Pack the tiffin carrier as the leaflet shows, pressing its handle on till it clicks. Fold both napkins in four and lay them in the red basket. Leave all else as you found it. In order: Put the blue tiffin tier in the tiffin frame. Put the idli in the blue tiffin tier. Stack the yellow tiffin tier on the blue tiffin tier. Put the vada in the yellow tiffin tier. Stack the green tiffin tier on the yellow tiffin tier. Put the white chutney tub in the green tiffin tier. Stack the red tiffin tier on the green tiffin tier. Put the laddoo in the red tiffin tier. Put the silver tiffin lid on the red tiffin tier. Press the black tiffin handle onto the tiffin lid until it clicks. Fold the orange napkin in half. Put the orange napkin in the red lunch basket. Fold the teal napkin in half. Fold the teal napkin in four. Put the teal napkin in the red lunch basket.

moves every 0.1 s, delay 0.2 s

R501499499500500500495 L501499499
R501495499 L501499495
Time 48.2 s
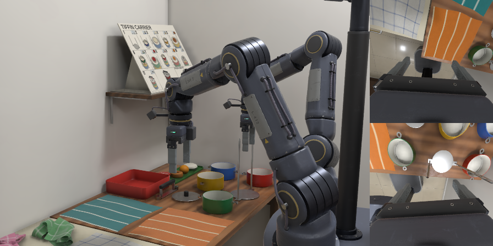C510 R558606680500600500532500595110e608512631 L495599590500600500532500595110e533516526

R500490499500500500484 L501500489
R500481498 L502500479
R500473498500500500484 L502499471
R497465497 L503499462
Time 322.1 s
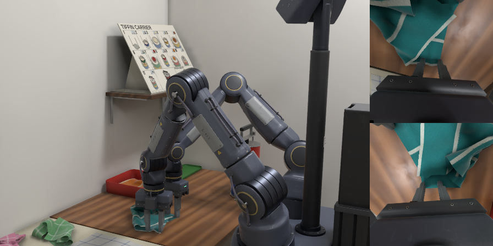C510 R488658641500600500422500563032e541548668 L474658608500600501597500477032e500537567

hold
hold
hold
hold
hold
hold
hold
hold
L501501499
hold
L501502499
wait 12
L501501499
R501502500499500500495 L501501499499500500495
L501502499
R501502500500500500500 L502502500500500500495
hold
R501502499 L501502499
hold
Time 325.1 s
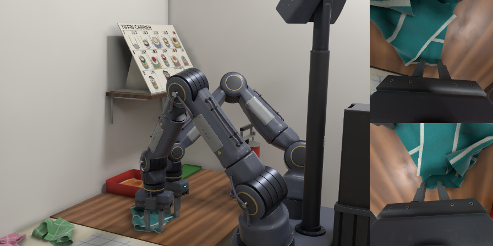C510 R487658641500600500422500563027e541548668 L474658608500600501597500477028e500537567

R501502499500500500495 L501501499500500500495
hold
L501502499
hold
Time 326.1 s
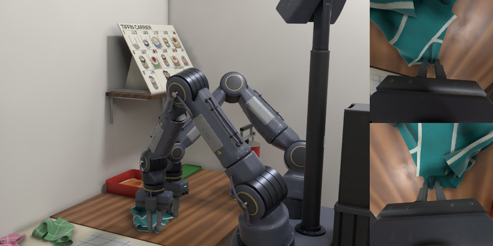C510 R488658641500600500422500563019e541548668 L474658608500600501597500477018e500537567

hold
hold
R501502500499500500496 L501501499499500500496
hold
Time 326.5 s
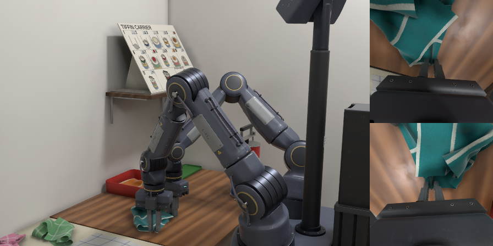C510 R488658641500600500422500562014e541548668 L474658608500600501597500477013e500537567

L501502500
hold
R501502500500500500497 L501502499500500500497
hold
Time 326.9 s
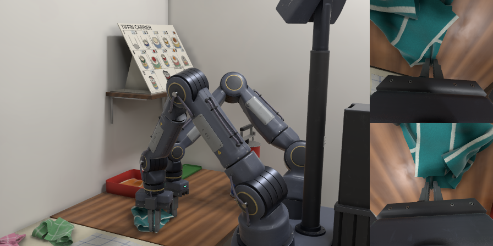C510 R488658641500600499422500562009e541548668 L474658608500600500597500477008e500537567

R501502499500500500504 L502502499500500500505
hold
R501502500500500500495 L501502499500500500495
hold
hold
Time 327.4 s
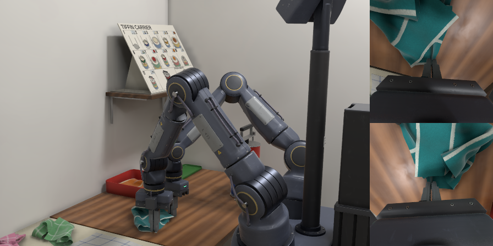C510 R487658641500600500422500562005e541548668 L474658608500600500597501476002e500537567

hold
hold
hold
hold
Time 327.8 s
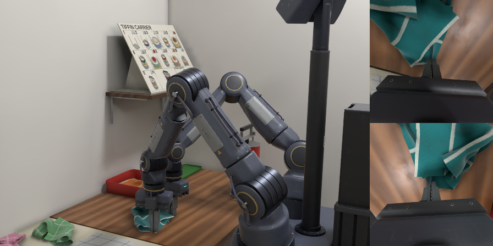C510 R487658641500600500422500562002e541548668 L474658608500600500597501476002e500537567

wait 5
R503501500 L502500498
R505499501500499499500 L502498496500501499500
R507497502 L502495494500503500500
R509494502500498500500 L502492493500504500500
R511490503501497500500 L503489492500504500500
R513488504501497500500 L504487490500505500500
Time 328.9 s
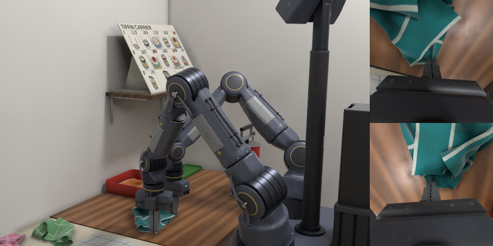C510 R489657642501600500421501562002e543547669 L474657606500600500597500474002e501536564

R514487504500497500500 L504486489500506500500
R515486504500497500500 L504484489499506500500
R515484503500497500500 L505483489499506500500
R514484501500497500500 L506483490500505500500
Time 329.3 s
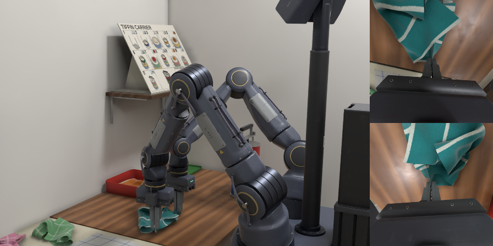C510 R494652643500600500419500558002e549542670 L476651602500600500594500467002e504533558

R513483500500497500500 L506483491500504500500
R513483499500497499500 L506482492500503499500
R512482499 L507481493500503500500
R512482498500498500500 L507481494500503500500
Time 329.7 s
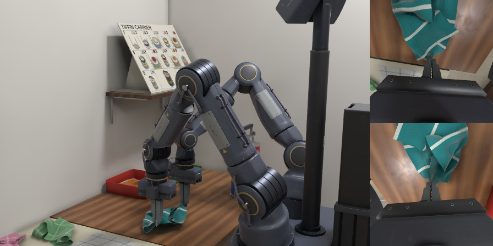C510 R500646644500600500416500555002e556538671 L477644598500600500592500461002e509530552

R512482498500498500500 L507482494500503500500
R511482498500498500500 L507482494500503500500
R510482497500498500500 L507482494500503500500
R511481497500498500500 L507482494500503500500
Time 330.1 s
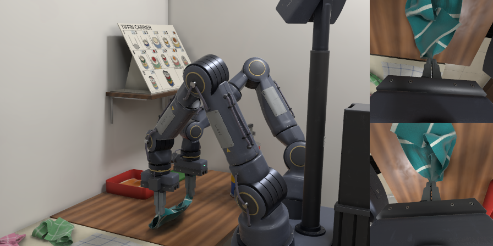C510 R504638643500600500415500552002e562534671 L480637596500600500590500457002e514527545

R510481497500498500500 L507481494
R510481497500498500500 L507481495500502500500
R509481497500498500500 L507481495500502500500
R509480498 L506481496500502500500
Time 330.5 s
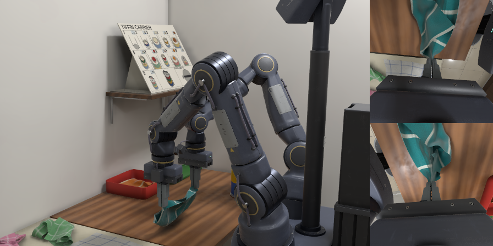C510 R508631642500600500413500550002e569531670 L483629593500600500589500454002e519525540

R508480497500499500500 L506480496
R508480497 L506481496
R507480497 L506480496
R507479497 L506480497
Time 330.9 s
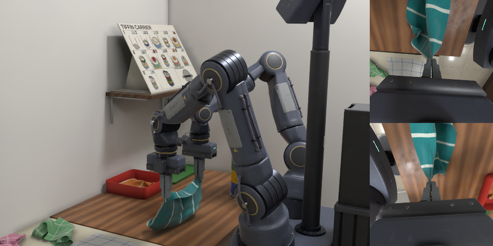C510 R511623641500600500412500548002e576529669 L485622592500600500588500452002e524524535

R506479497 L505480498
R505479497 L505480497
R505480497 L505481497
R506480497 L505480497
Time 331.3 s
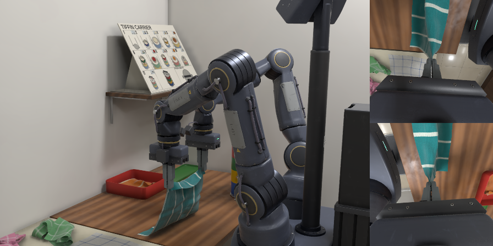C510 R514614640500600500413500548002e581527668 L487614591500600500588500452002e528524531

R506479497 L506480497
R505480497 L506481497
R505481497 L505482498
R505483498 L504484498
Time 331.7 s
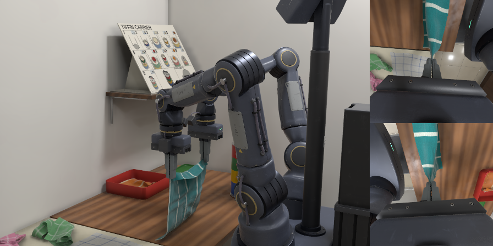C510 R516606639500600500412500548002e585526667 L489606589500600500588500452002e531524527

R504487499 L504487498
R503490499 L503490499
R502493498 L503493499
R503495499 L502495499
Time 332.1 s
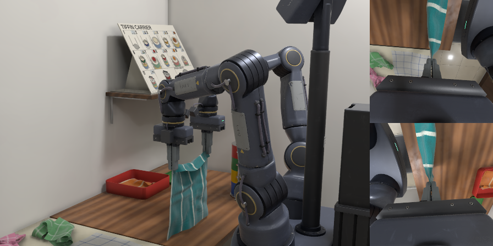C510 R517600638500600500413500548002e588525667 L490600589500600500588500452002e533524525

R502497499
hold
hold
hold
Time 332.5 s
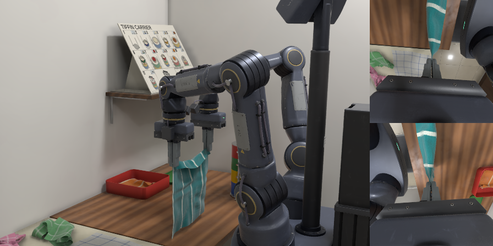C510 R517598638500600500413500548002e588525666 L490598589500600500588500452002e533524525

hold
hold
hold
hold
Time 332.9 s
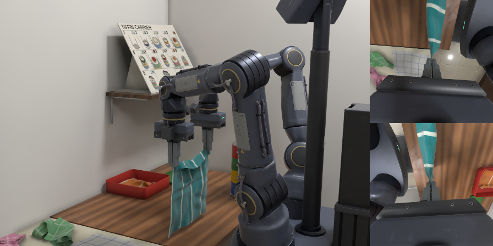C510 R517598638500600500413500548002e588525666 L490598589500600500588500452002e533524525

hold
hold
hold
hold
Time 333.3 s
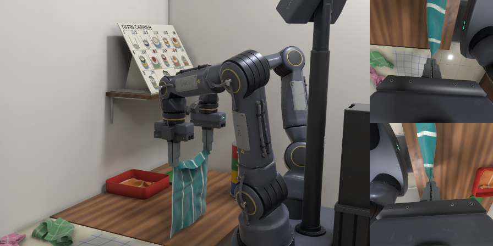C510 R517598638500600500413500548002e588525666 L490598589500600500588500452002e533524525

hold
hold
hold
hold
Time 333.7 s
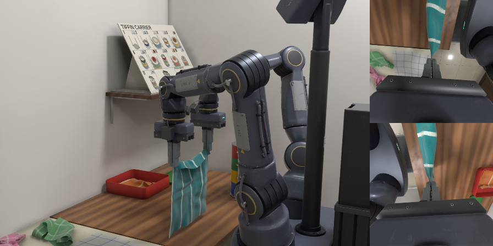C510 R517598638500600500413500548002e588525666 L490598589500600500588500452002e533524525

hold
hold
hold
R500500501 L500500500
R498501502 L498501501
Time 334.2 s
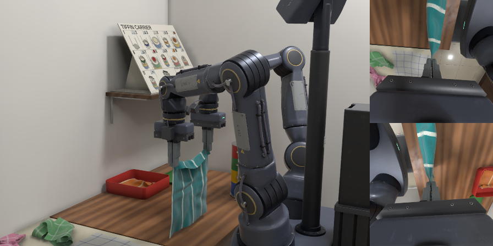C510 R517598638500600500413500548002e588525666 L490598589500600500588500452002e533524525

R496503503 L496502503
R494504503 L494503504
R492505505 L492505505
R490505506 L490507505
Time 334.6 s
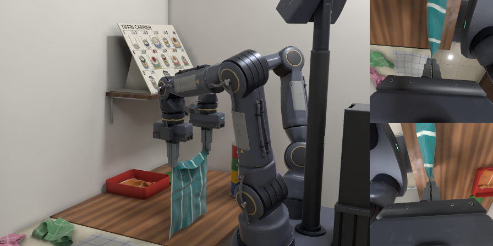C510 R516599639500600500413500548002e587525667 L489599589500600500588500452002e532524527

R489507507 L489508506
R488509507 L488508507
R488509507500499501500 L488509507500501501500
R488509507 L488510506
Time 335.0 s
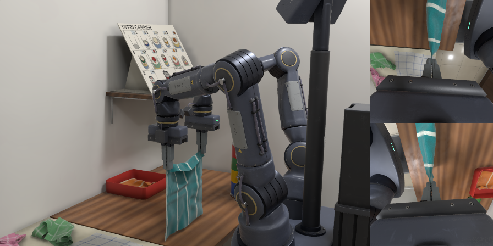C510 R511602641501600500412500548002e582526668 L484602592501600500588500452002e528524531

R489510507 L488510506
R489511506 L488510507
R489510506 L489510507
R489511507 L489511507
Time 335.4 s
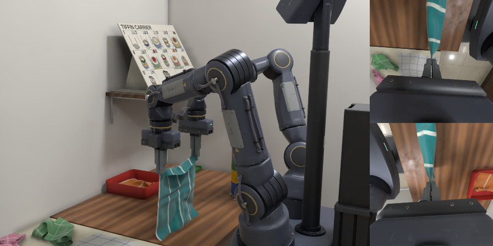C510 R506606644500600500412500548002e577528669 L479606595500600500587500451002e523524535

R489511507 L489511506
R489511506 L489511506
R489510506 L490510506
R489511506 L489511506
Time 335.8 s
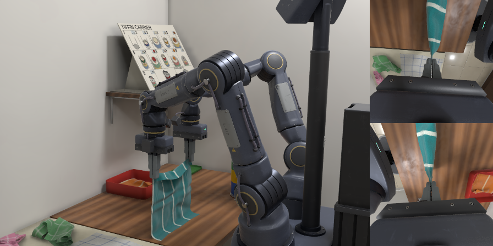C510 R501611647500600500412500548002e572530670 L474611597500600500587500451002e519525540

R489511506 L489511506
R489511506 L489511506
R490511506 L490511506
R490512506 L490511506
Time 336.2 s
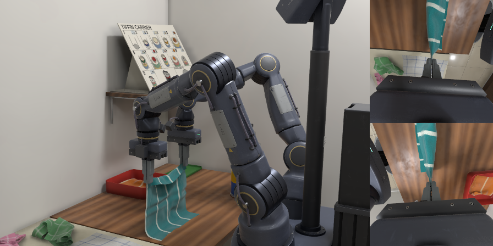C510 R496616650500600500412500548002e567532671 L469616600500600500587500451002e514527545

R490512506 L490512506
R490511506 L489512506
R490512506 L489512506
R490512506 L490512506
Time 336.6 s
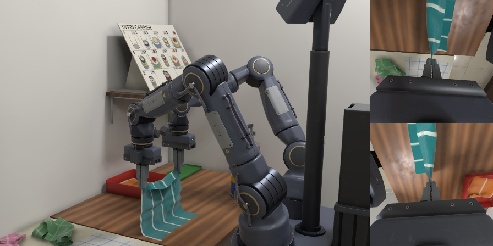C510 R492621652500600500412500548002e562535672 L464621603500600500587500451002e510529549

R490512506 L490512506
R490512506 L490512506
R490512505 L490512505
R490511505 L490511505
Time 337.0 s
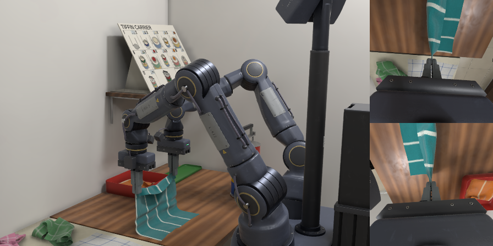C510 R487626655500600500412500548002e557538673 L460626605500600500587500451002e505532553

R491510505 L491510505
R492510505 L493510505
R494508504 L494508504
R495506503 L496506503
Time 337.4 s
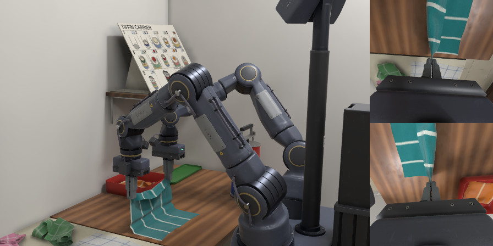C510 R483631657500600500412500548002e553542674 L455631608500600500587500451002e501535557

R497503502 L497503502
R499502501 L498502501
hold
hold
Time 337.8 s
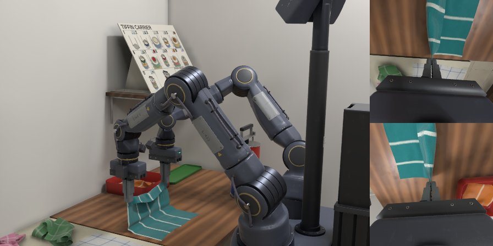C510 R480633658500600500412500548002e551543674 L453634609500600500587500451002e499536558

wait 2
R502500499 L502500499
R503501498 L504501498
R506502497 L506502497
R508503496 L508503496
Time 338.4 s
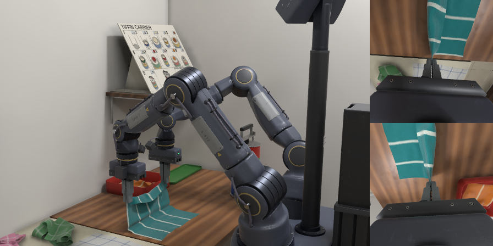C510 R481634658500600500412500548002e551543674 L453634609500600500587500451002e499536558

R510504495 L509504495
R511505495499501500500 L511505494
R512506494 L512505493
R512506494 L512506493
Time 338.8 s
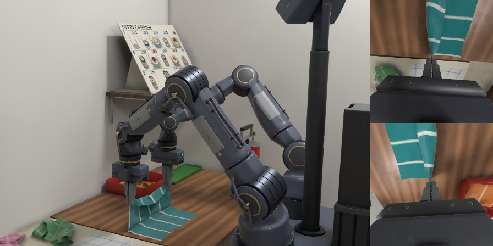C510 R484636657500600500412500548002e552542674 L456636607500600500587500451002e500535557

R512506494 L512506493500500499500
R512506494 L512506493
R512507494 L512506493
R512507494 L511507493
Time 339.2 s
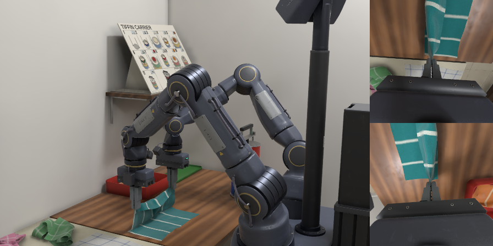C510 R488638654500600499413500548002e554541674 L461638604501600500587500452002e502534555

R512507494 L511508493
R511508494 L511508494e504498503
R511508494500500499500 L511508494e504498503
R511508494 L512508495e502498501
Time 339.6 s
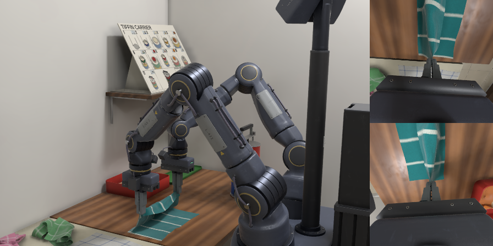C510 R493642652500600499413500548002e555540674 L465642602501600500587499452002e503533554

R510508494 L511508494
R511508494 L511508494
R511508494 L510508494
R510509495 L510508495
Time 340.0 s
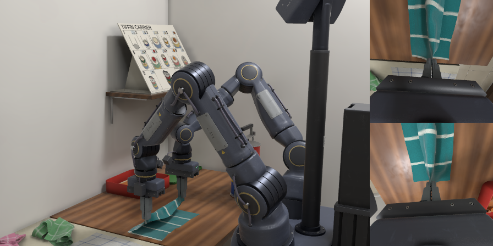C510 R497645650501600499413501549002e555540673 L470645600501600500587499451002e504532554

R508511496 L509510495
R507512496 L507512496
R505512497 L504512498
R503512499 L503512499
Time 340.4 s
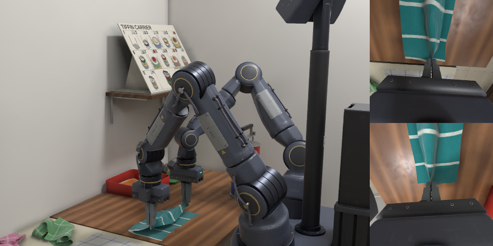C510 R500650648501600500413501549002e554540673 L473649598501600500587499451002e503533555

R501510500 L502510499
R500508500 L501508499
R501505500 L500506500
R501503500 L500503500
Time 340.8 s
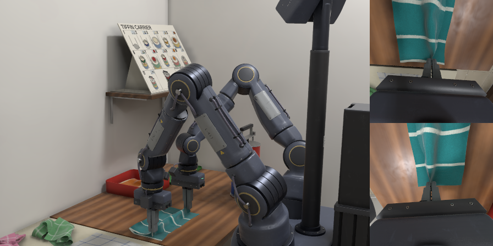C510 R501654647501600499413501548002e551542673 L474654597501600500587499452002e501534557

L501501500
hold
hold
hold
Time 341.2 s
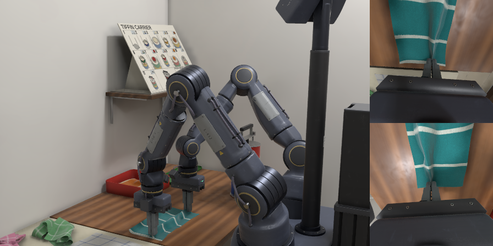C510 R501656647501600499413501549002e551542673 L474656597501600500588499452002e501535558

R502499499500500501510 L502499499500499501510
R503499498500500501515e501501503 L503499498500499501515
R505499498 L505499498
R506500498500500500526 L505500497500500500526
R506499497 L506500497
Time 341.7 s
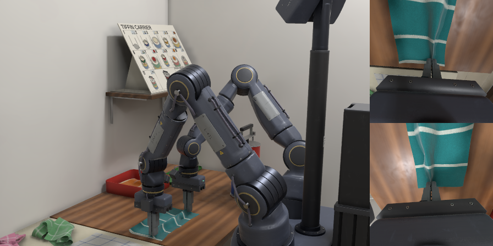C510 R502656647500600499413500549003e551542674 L474656597500600500588500452002e502534558

R506499496501499500515 L506499497500500500525
R506499497 L506499497
R506500497500500500506 L506499497500500500506
R505500498 L505500497
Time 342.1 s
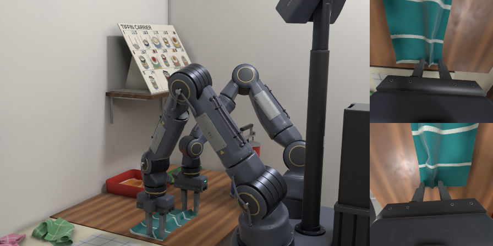C510 R504656646500600500412500548038e552541673 L476656596500600500588500452038e502534557

R504500498 L504499498
hold
hold
hold
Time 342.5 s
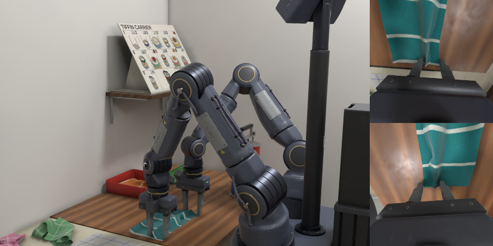C510 R505656645500600500412500548044e553541673 L478656595500600500588500452044e503533557

R500499500500500500494 L499500500500500500494
R498499501501500500483 L498500501500500500483
R497500502 L497500502
R496500502500500500473 L496500503500501500473
R496500503 L496500503
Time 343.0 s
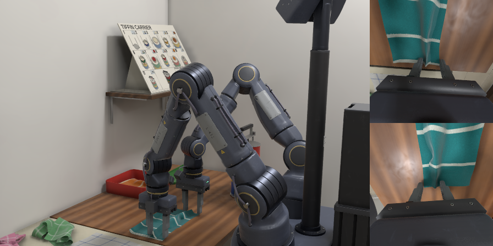C510 R505656645500600500412500548044e552541672 L477656595500600500588500452040e503533557

R496500503500500501485 L496500502500500500493
R497500502 L497500502500500501500
R498499501 L497500501
R499499501
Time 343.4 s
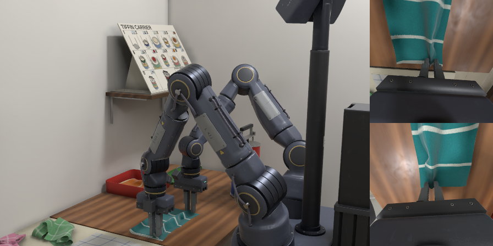C510 R503656647499600500412499548013e552542673 L475656596500600500588500452011e502534558

L500499500
hold
hold
hold
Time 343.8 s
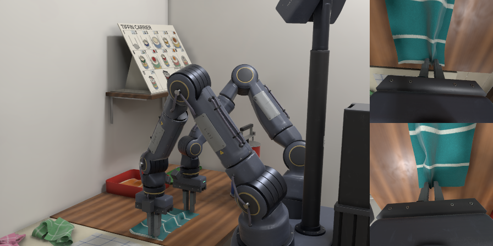C510 R502656647499600500412499548013e551542673 L475656597499600500588500452011e501534558

R501500499 L501500500
R501501499
L501501500
R500501500
R500501500 L501501499
R501501500 L501501499
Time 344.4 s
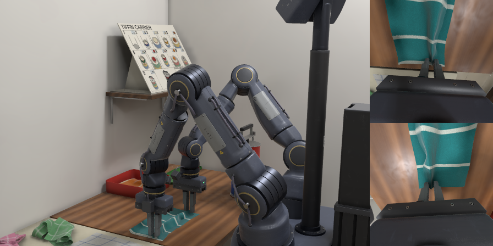C510 R502656647499600500412499548013e551542673 L475657597499600500588500452011e501535558

R501501500
L500501500
hold
R501500500
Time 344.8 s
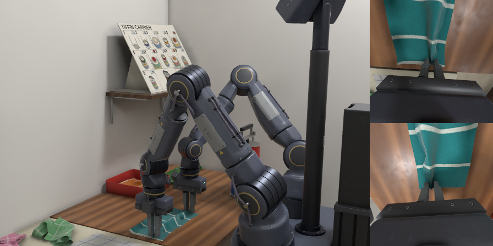C510 R502657647499600500412499548013e551542673 L475657597499600500588500452011e501535559

L501500500
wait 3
R501500499
L501500499
R501501500
R500501500 L501501500
L501501500
R501501500
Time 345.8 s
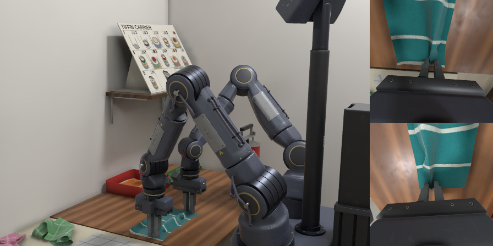C510 R502657647499600500412499548013e550542673 L475658597499600500588501452011e501535559

R501501500
hold
R501500499500500500503 L501501499500500500504
R502499499 L502500499
R503500499500500500507 L503500499500500500508
R503500498 L504501498
